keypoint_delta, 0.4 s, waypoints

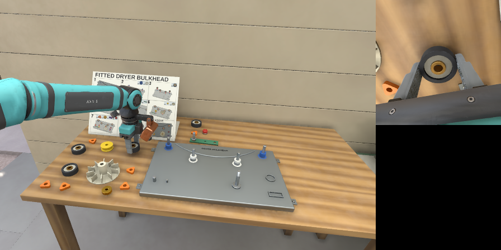R -213 562 773, 0 100 0, 25 0 97, 55. Camera 595, 2 50 86, 100 -4 0

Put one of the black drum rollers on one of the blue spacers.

R541425502503501510498501491
